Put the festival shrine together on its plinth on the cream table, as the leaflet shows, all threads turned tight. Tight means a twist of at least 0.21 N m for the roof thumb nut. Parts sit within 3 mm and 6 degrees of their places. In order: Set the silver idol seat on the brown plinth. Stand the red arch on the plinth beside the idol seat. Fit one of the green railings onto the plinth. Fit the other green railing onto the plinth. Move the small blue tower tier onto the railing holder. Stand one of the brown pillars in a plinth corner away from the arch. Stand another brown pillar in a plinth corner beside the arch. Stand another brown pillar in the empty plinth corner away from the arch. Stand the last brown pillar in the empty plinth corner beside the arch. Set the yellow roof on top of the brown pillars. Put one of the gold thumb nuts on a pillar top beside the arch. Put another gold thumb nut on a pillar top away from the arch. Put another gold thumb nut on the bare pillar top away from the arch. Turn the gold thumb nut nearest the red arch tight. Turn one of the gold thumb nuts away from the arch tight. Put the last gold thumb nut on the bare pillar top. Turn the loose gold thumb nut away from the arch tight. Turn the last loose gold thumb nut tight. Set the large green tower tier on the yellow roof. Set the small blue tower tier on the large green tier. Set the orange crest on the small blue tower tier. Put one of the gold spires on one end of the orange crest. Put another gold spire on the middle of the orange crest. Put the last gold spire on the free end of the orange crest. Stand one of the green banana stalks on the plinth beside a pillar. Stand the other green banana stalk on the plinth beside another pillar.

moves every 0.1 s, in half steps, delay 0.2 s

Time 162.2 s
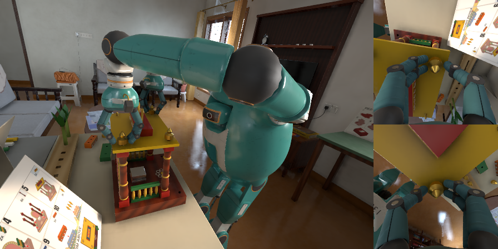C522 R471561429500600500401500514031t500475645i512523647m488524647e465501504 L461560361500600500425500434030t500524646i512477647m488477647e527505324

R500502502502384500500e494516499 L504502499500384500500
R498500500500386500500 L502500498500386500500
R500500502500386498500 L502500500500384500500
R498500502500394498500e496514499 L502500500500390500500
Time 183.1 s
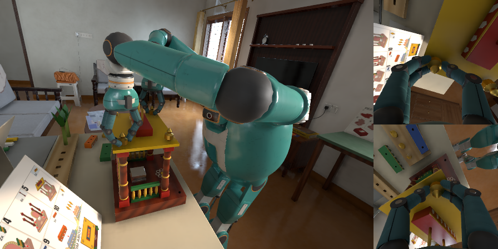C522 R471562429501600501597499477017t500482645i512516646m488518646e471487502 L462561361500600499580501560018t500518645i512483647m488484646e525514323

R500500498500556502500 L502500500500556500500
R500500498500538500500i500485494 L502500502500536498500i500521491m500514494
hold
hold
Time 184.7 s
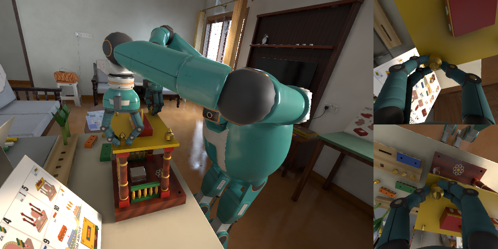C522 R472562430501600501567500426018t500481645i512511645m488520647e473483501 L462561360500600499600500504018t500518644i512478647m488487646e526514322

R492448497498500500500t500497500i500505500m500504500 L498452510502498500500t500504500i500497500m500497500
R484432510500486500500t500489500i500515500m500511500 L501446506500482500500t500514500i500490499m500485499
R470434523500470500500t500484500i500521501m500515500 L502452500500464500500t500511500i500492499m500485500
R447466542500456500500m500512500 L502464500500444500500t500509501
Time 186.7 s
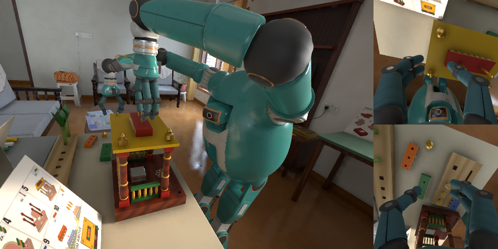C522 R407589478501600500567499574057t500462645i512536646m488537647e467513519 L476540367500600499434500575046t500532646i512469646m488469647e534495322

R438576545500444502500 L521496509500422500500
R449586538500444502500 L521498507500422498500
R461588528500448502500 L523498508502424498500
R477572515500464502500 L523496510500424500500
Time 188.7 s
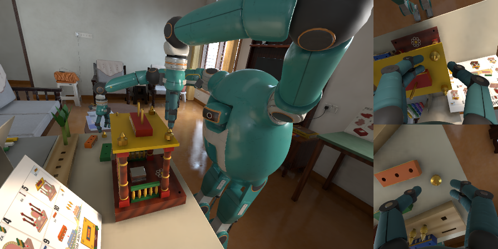C522 R392618490500600500515500599057t500462645i512536646m488537647e461537505 L494548374500600500508500400046t500532646i512469646m488469647e547482321

hold
R500500500
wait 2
R498516500t500505500i500495501m500495500
R496532499
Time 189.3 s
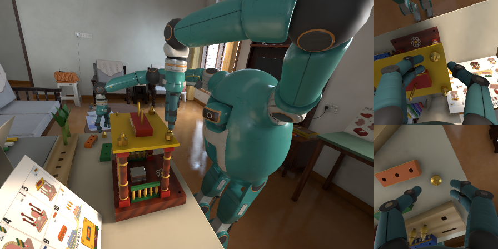C522 R392618490500600500515500599057t500462645i512536646m488537647e461537505 L494548374500600500508500400046t500532646i512469646m488469647e546482321

R498540500t500505500i500495500m500495500
R498536500t500505500i500495500m500494500
R500534500t500505500i500494500m500494500
R500530500t500505500i500495500m500494500
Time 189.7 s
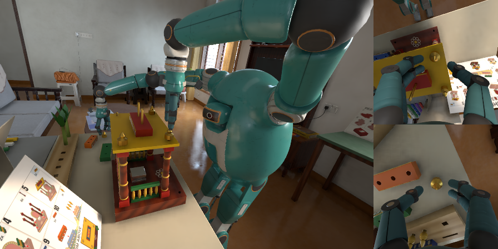C522 R391626490501600500515500599046t500468646i512531647m488532647e461543501 L494548374500600500508500400046t500532646i512469646m488469647e546482321

R500518500t500505500i500495500m500494500
Rt500505500i500495500m500494500
Rt500505500i500495500m500494500
Rt500505500i500495500m500494500
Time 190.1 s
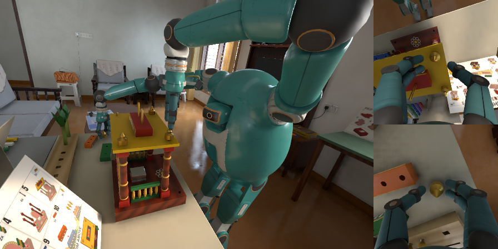C522 R391630490501600500515500599035t500473646i512526647m488525647e461546498 L494548374500600500508500400046t500532646i512469646m488469647e546482321

Rt500505500i500495500m500494500
Rt500505500i500495500m500494500
Rt500505500i500495500m500499500
Rt500500499i500495500m500500499
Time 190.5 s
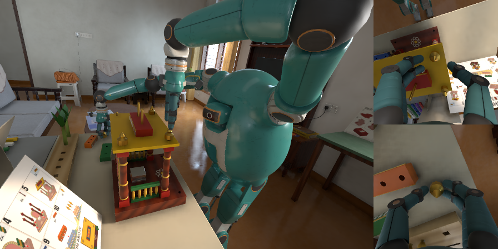C522 R391630490500600500515500599024t500479646i512520647m488519647e461546499 L494548374500600500508500400046t500532646i512469646m488469647e546482321

Rt500502500i500499500m500497499
Rt500510496i500493497m500489496
Rt500518493i500488495m500485495
Rt500518493i500487495m500485495
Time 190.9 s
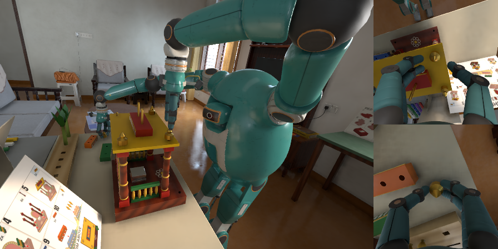C522 R391630490500600500515500599021t500480646i512517647m488518647e461546499 L494548374500600500508500400046t500532646i512469646m488469647e546482321

R500496498500498500500t500518493
R503470494500486500500
R506440489500470500500i500487495m500485495
R516418474500452500500t500518493
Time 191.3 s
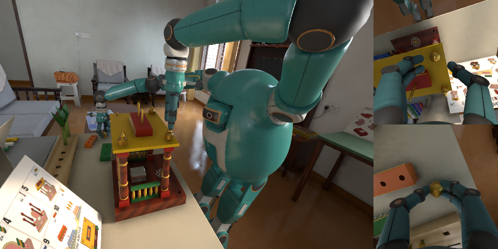C522 R391629490501600500513500599019t500481645i512516646m488517647e461544501 L494548374500600500508500400046t500532646i512469646m488469647e546482321

R532414455500440500500t500520491i500485494m500483493
R540418442500434500500t500522490i500483493m500481493
R543426434500434498500t500523490
R546426430500432498500
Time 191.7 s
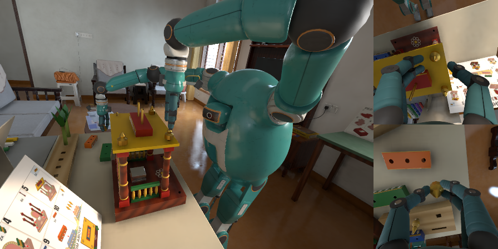C522 R397610481500600500470499595018t500482645i512516646m488517647e462529510 L494548374500600500508500400046t500532646i512469646m488469647e546482321

R546426430498432498500m500481492e506450503
R546428430498432500500
R546430428500432500500
R546430430500432498500
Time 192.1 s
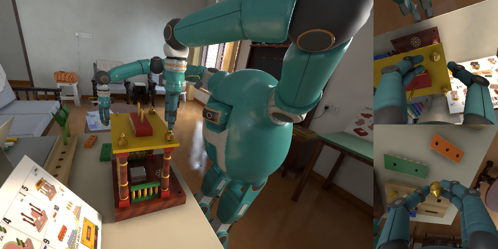C522 R405596468500600500432500573018t500482645i512516646m488517647e463518512 L494548374500600500508500400046t500532646i512469646m488469647e546482321

R544430430500434498500
R546430430500434498500
R546430428500434498500
R546428428498434498500
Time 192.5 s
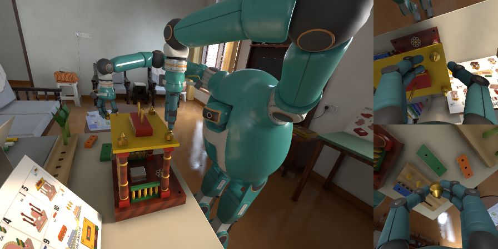C522 R415581453500600500405500531018t500482645i512516646m488517647e463511508 L494548374500600500508500400046t500532646i512469646m488469647e546482321

R546428430498434500500e500466465
R544430430500434500500e501466460
R546432430500434500500e500470453
R546430430500434498500
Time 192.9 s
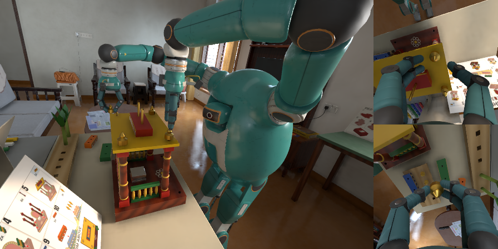C522 R425566438500600500402500481018t500482645i512516646m488517647e463505501 L494548374500600500508500400046t500532646i512469646m488469647e546482321

R546434428500434498500
R543464434500438500500
R538494443500444500500
R522518465500464500500
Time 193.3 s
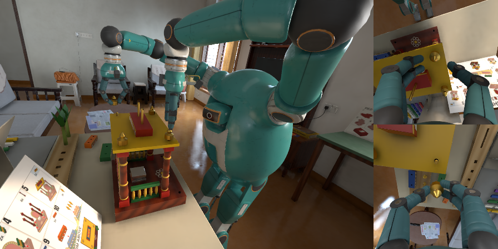C522 R435552422500600500423500437018t500482645i512516646m488517647e463500490 L494548374500600500508500400046t500532646i512469646m488469647e546482321

R506526487500486500500
R500520500
R500508502
R500502500500500500500
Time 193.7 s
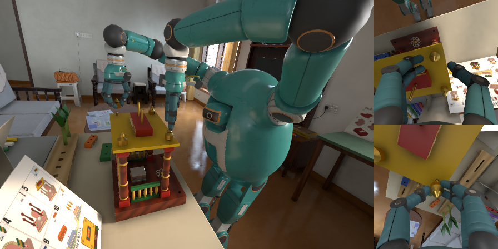C522 R439555416500600500439500421018t500482645i512516646m488517647e462502487 L494548374500600500508500400046t500532646i512469646m488469647e546482321

hold
hold
hold
hold
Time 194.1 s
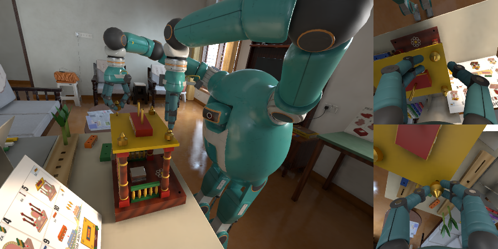C522 R439556416500600500439500421018t500482645i512516646m488517647e462503487 L494548374500600500508500400046t500532646i512469646m488469647e546482321

R500506500498500502500 L500518500t500495500i500505500m500505500
R500512500495500503500 L500534500
R500514500496500501500 L500540502t500495500m500505500
R498512500 L500536502t500495500i500505500m500505500
R500516500 L500534502t500495500i500505500m500505500
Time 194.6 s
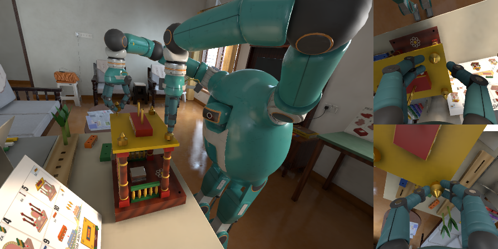C522 R439558416499600498439498421018t500482645i512516646m488517647e462504488 L494554374500600500508500400037t500528646i512473646m488474647e545484321

R500518500500502500500 L502530500t500495500m500505500
R500512500500516500500 L502518500t500495500i500505500m500505500
R500504500500536500500e502490498 L500506500t500495500i500505500m500505500
R502504500500568500500 Lt500495500m500506500
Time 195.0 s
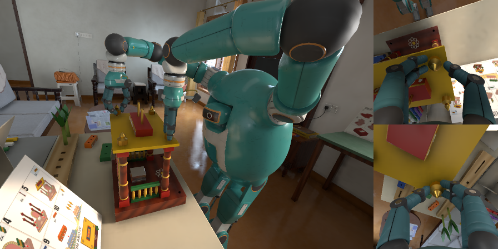C522 R439561416499600498435498424018t500482645i512516646m488517647e462505488 L494560374500600500508500400026t500522646i512478646m488479647e543487320

R502504498500594500500 Lt500499500i500505500m500501500
R500504498500608500500 Li500505500
R500504498500612498500e506486491 L500500500500502500500i500502500m500500499
R500504498500612498500 L500500500500516500500t500490496i500505498m500509497
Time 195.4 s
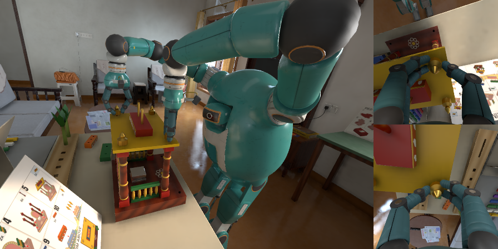C522 R439561416498600499406498466018t500482645i512516646m488517647e462502488 L494560374500600500508500400022t500520646i512482647m488480647e543487320

R500504498502610500500 L498500498500536500500t500482493i500510496m500515495
R500504500502610500500 L498500500500570500500t500481492i500511495m500515495
R500504500500612500500e506484491 L498500500500598500500t500483493e495514493
R500504500500610500500 L498500502500612500500t500483493i500511496m500515495
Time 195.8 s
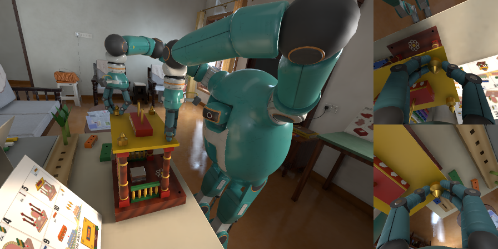C522 R439561415498600501416498554018t500482645i512516646m488517647e464499485 L494560374500600500479500402019t500518645i512483646m488482647e543488319

R500504500500612500500 L498500502500616500500t500482493i500512496
R500504500500610500500 L499500504500614500500t500480491i500514495m500517494
R500504500500612500500 L499500504500616500500t500478490i500516494m500519493e495516493
R500504500500610500500e508482491 L499500504500616500500t500477490
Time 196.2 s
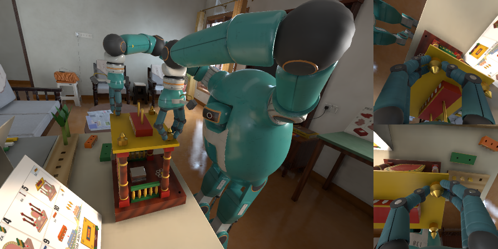C522 R439561415500600502482498598018t500482645i512516646m488517647e465496484 L493560374500600499414500449018t500518645i512483646m488482647e541493318

R500502500500610500500 L501500504500616500500
R500504500500612500500 L501500504502616500500
R500504500500610500500 L503500505502614500500
R500504500500610500500 L503500505500616500500e494514497
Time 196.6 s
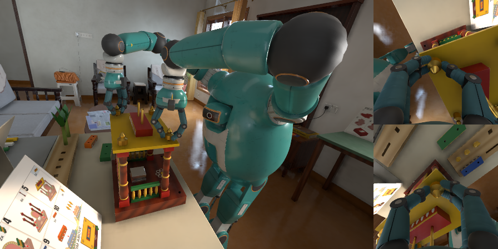C522 R438561416501600502560498580018t500482645i512516646m488517647e466493483 L493560374500600500405500532018t500518645i512483646m488482647e540497316

R500504502500610500500 L504500503500616500500
R502504502500610500500e511478496 L504500503500614500500
R502504502500610500500 L506500503500614500500
R502504502500610500500 L506500501500616500500e496514497
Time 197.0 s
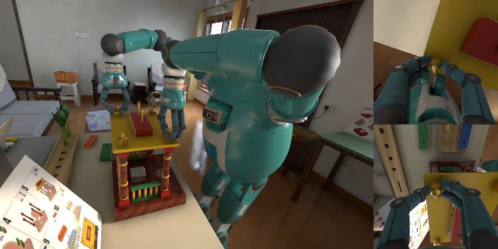C522 R438561416502600500599498512018t500482645i512516646m488517647e468489482 L493560375499600500462500593018t500518645i512483646m488482647e539501315

R502504502500610498500 L506500501500616500500
R502504502500612498500 L504500499500616500500
R502504500500612500500 L504500499500616498500e497516495
R502504500502610500500t500522490i500482492 L504502499500616498500
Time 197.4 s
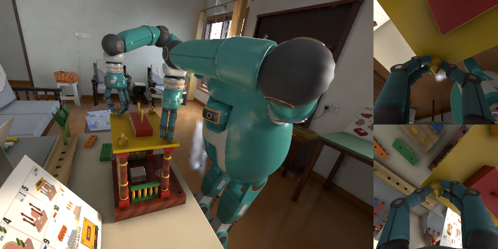C522 R438561416502600498577497436018t500482645i512516646m488517647e470485482 L494560375499600500545501589018t500518645i512483646m488482647e538505314

R502504500502604500500e519474485 L502502498500616500500
R502502500500566500500 L503500496500614500500
R500502500 L503500496500614500500
L500502498500614500500e496516497
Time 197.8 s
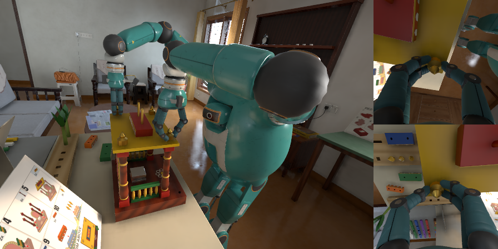C522 R439561416500600498522498402018t500482645i512516646m488517647e474480480 L494560375499600500594501535018t500518645i512483646m488482647e537508314

L500502498500608500500
L500500498500568500500
L500500500500526498500
Li500517493
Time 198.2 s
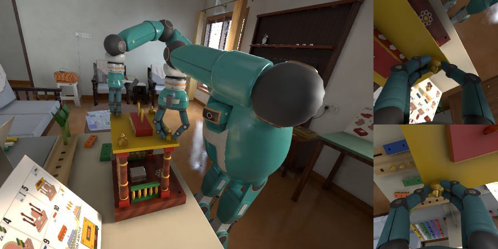C522 R439561416501600497517497402018t500482645i512516646m488517647e474480480 L495560374499600500591501458018t500517645i512483646m488482647e537511313

hold
R500504500t500517493i500487495m500486495 L500502500500498500500t500483493i500513495m500515495
R500502500502498500500t500506498i500495499m500495499 L500500500500496500500t500494498i500504499m500505499
R500502500504492501500t500499500i500501500m500501500 L500500500500492500500t500501500i500499500m500499500
